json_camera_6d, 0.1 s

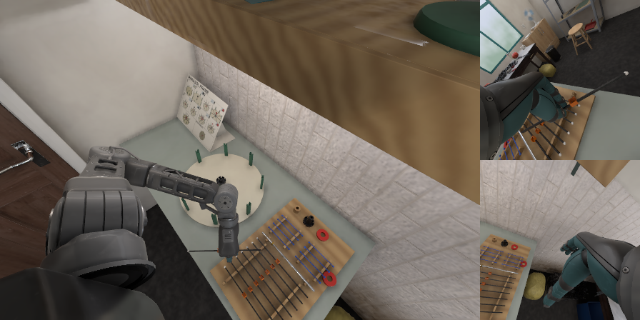R 204 246 238, 0 63 78, 92 -31 25, 96, tips 15 -12 123, 21 106 124, 4 106 125, -13 107 122. L -42 321 684, 7 63 78, -2 -78 63, 0, tips 15 -38 124, 23 -52 126, 6 -53 125, -10 -43 56. Base. Camera 1641, 0 -63 -78
{"right": {"position": [0.204, 0.246, 0.238], "rotation": [-0.397, -0.715, 0.575, 0.918, -0.309, 0.250], "gripper": 0.096, "thumb": [0.015, -0.012, 0.123], "index": [0.021, 0.106, 0.124], "middle": [0.004, 0.106, 0.125], "ring": [-0.013, 0.107, 0.122]}, "left": {"position": [-0.042, 0.321, 0.684], "rotation": [-0.998, 0.057, 0.040, -0.019, -0.778, 0.629], "gripper": 0.000, "thumb": [0.015, -0.038, 0.124], "index": [0.023, -0.052, 0.126], "middle": [0.006, -0.053, 0.125], "ring": [-0.010, -0.043, 0.056]}, "base": [0.000, 0.000, 0.000]}

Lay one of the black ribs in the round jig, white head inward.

{"right": {"position": [0.204, 0.246, 0.238], "rotation": [-0.397, -0.714, 0.577, 0.918, -0.308, 0.250], "gripper": 0.096, "thumb": [0.015, -0.012, 0.123], "index": [0.021, 0.106, 0.124], "middle": [0.004, 0.106, 0.125], "ring": [-0.013, 0.107, 0.122]}, "left": {"position": [-0.057, 0.280, 0.709], "rotation": [-0.961, 0.260, -0.091, -0.261, -0.748, 0.610], "gripper": 0.000, "thumb": [0.016, -0.048, 0.121], "index": [0.022, -0.046, 0.123], "middle": [0.005, -0.049, 0.123], "ring": [-0.010, -0.042, 0.056]}, "base": [0.000, 0.000, 0.000]}
